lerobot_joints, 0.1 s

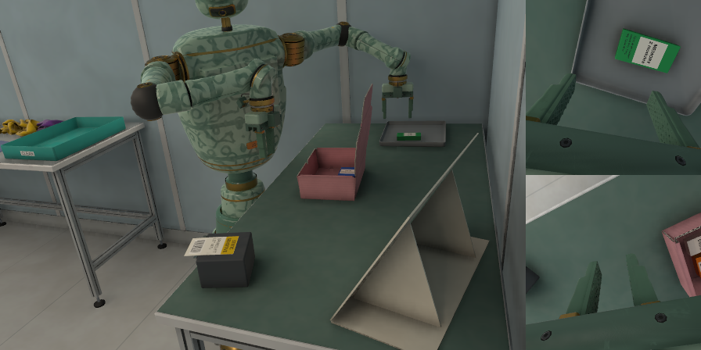R joints 92 31 -85 111 126 -116 93, 423 -102 191, 0 -1 -100, -44 90 -1, 30. L joints 85 109 -97 109 113 -85 -21, 264 571 112, 0 -2 -100, 71 70 -1, 82. Torso joints 342. Base. Camera 1439 -661 595, -82 43 -38, 50 86 -12
{"right_j1.pos": 92.1, "right_j2.pos": 31.0, "right_j3.pos": -85.1, "right_j4.pos": 111.2, "right_j5.pos": 125.6, "right_j6.pos": -115.9, "right_j7.pos": 92.7, "right_grip.pos": 27, "left_j1.pos": 84.9, "left_j2.pos": 108.6, "left_j3.pos": -97.1, "left_j4.pos": 108.8, "left_j5.pos": 113.1, "left_j6.pos": -84.9, "left_j7.pos": -21.0, "left_grip.pos": 75, "t1.pos": 342.1, "forward.pos": 0.0, "left.pos": 0.0, "turn_left.pos": 0.0}

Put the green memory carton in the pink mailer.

{"right_j1.pos": 92.1, "right_j2.pos": 31.0, "right_j3.pos": -85.1, "right_j4.pos": 111.2, "right_j5.pos": 125.7, "right_j6.pos": -116.0, "right_j7.pos": 92.7, "right_grip.pos": 27, "left_j1.pos": 84.4, "left_j2.pos": 104.1, "left_j3.pos": -100.3, "left_j4.pos": 95.8, "left_j5.pos": 114.0, "left_j6.pos": -80.2, "left_j7.pos": -33.7, "left_grip.pos": 75, "t1.pos": 342.2, "forward.pos": 0.0, "left.pos": 0.0, "turn_left.pos": 0.0}
